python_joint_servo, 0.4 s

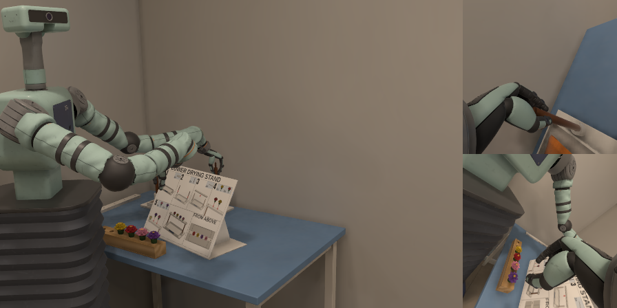R joints 58 31 -57 90 136 -86 -40, 350 26 306, -18 20 -96, -52 81 26, 15, tips 13 20 104, 13 59 105, 6 36 62. L joints 31 38 16 53 40 -69 24, 540 578 199, -1 0 -100, -88 -48 1, 9, tips 13 -27 105, 19 -47 105, 5 -49 105. Torso joints 432. Base. Camera 551 -1570 746, 3 98 -21, 100 -3 -2
right.servo_j([1.004, 0.533, -0.996, 1.577, 2.381, -1.493, -0.691])
right.gripper.move(0.015)
right.move_thumb(0.013, 0.020, 0.104)
right.move_index(0.013, 0.059, 0.105)
right.move_middle(0.006, 0.036, 0.062)
left.servo_j([0.548, 0.658, 0.280, 0.916, 0.693, -1.208, 0.426])
left.gripper.move(0.009)
left.move_thumb(0.013, -0.027, 0.105)
left.move_index(0.019, -0.047, 0.105)
left.move_middle(0.005, -0.049, 0.105)
torso.move(0.432)
base.move(0.000, 0.000, 0.000)

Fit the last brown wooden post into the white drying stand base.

right.servo_j([1.004, 0.532, -0.996, 1.576, 2.382, -1.493, -0.691])
right.move_thumb(0.013, 0.020, 0.105)
right.move_middle(0.006, 0.037, 0.062)
left.servo_j([0.554, 0.662, 0.280, 0.904, 0.695, -1.203, 0.419])
left.gripper.move(0.000)
left.move_thumb(0.012, -0.036, 0.102)
left.move_index(0.019, -0.045, 0.104)
left.move_middle(0.005, -0.043, 0.102)
